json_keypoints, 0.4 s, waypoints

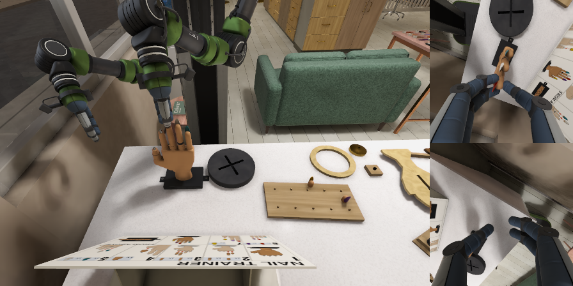R 352 -450 173, 20 7 -98, -92 -33 -21, 25, tips 0 -22 146, 12 21 147, -12 21 147. L 472 -217 263, -5 -2 -100, 100 5 -5, 3, tips 0 10 144, 12 -13 146, -12 -9 146. Camera 920 -194 584, -70 16 -69, 26 97 -3
{"right": {"points": [329.0, -458.3, 290.3, 373.4, -442.7, 177.6, 331.5, -457.6, 168.2], "thumb": [0.0, -21.9, 145.7], "index": [11.5, 20.7, 146.5], "middle": [-11.5, 20.7, 146.5]}, "left": {"points": [478.3, -213.9, 382.7, 484.1, -216.2, 262.3, 460.9, -217.3, 263.4], "thumb": [0.0, 9.7, 144.3], "index": [11.5, -12.5, 145.7], "middle": [-11.5, -8.9, 146.1]}}

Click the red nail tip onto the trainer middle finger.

{"right": {"points": [329.3, -458.2, 290.2, 373.7, -442.7, 177.5, 331.6, -457.6, 168.1], "thumb": [0.0, -21.7, 145.9], "index": [11.5, 20.6, 146.7], "middle": [-11.5, 20.6, 146.7]}, "left": {"points": [478.4, -213.6, 367.6, 482.4, -215.9, 247.2, 462.5, -216.8, 248.3], "thumb": [0.0, -17.3, 128.3], "index": [11.5, 12.0, 132.7], "middle": [-11.5, 13.6, 133.7]}}
